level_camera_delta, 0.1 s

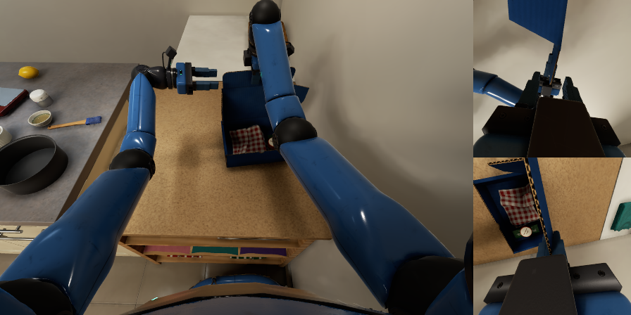R 65 440 656, -3 97 26, -13 -26 96, 6. L -77 422 630, 98 14 16, -13 -21 97, 44. Base. Head -3 54. Camera 752, 0 81 58, 100 0 0

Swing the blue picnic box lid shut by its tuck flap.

R499502500500500500494 L515503503499500500494 B500500500
